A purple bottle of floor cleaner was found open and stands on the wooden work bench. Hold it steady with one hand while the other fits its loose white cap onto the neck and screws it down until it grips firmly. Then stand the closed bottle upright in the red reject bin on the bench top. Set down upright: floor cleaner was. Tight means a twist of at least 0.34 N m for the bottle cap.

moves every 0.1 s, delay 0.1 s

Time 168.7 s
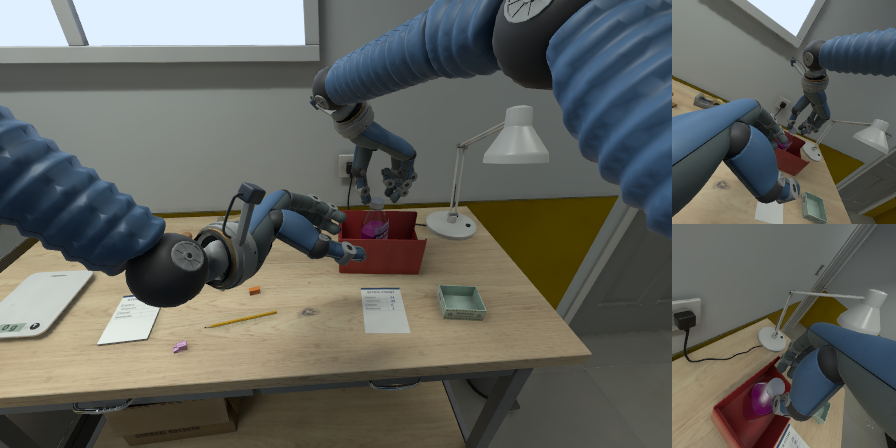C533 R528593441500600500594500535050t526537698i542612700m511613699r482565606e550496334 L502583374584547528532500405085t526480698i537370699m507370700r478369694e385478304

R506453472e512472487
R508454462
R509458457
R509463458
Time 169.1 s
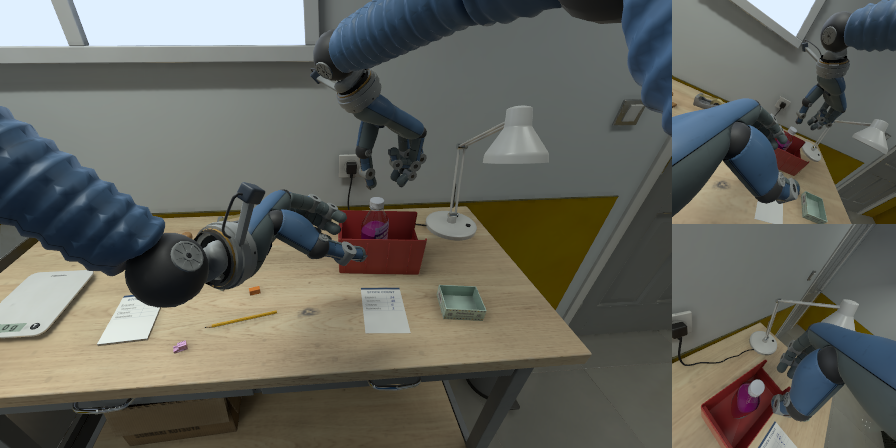C533 R530579432500600502593499535050t526537698i542612700m511613699r482565606e555484328 L502583374584547528532500405085t526480698i537370699m507370700r478369694e385478304

R507470465e512479486
R506478475
R503488485
R502495494
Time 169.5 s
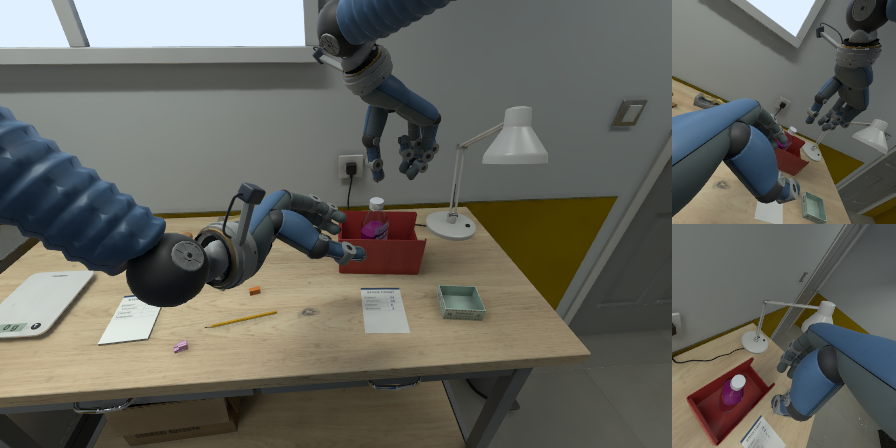C533 R532569420500600502593499536050t526537698i542612700m511613699r482565606e562470319 L502583375584547528532500405085t526480698i537370699m507370700r478369694e385478305

hold
L500498498
hold
hold
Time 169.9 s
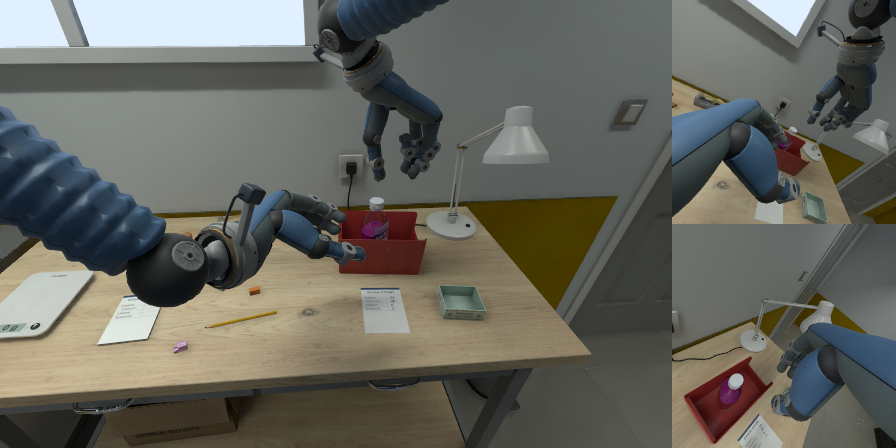C533 R532569420500600500594500535050t526537698i542612700m511613699r482565606e561470318 L501583374584547528532500405085t526480698i537370699m507370700r478369694e385478304

R501498498
hold
R502498499
R503498499
hold
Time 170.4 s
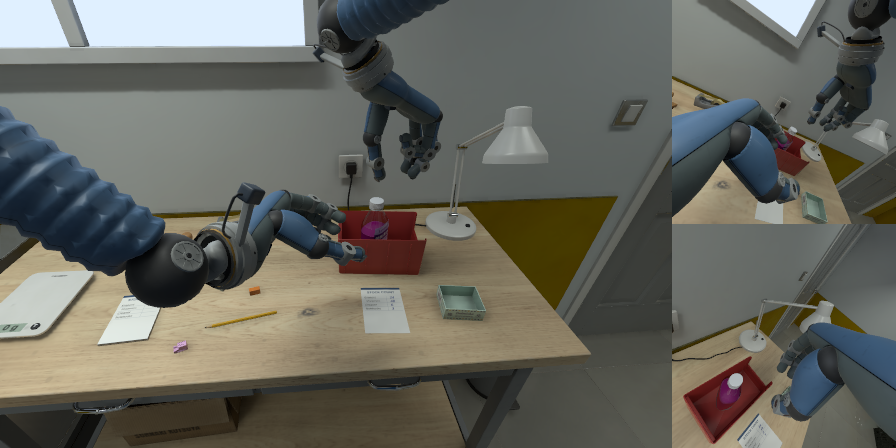C533 R532569420500600500594500535050t526537698i542612700m511613699r482565606e562470318 L501583374584547528532500405085t526480698i537370699m507370700r478369694e385478304

hold
hold
hold
hold
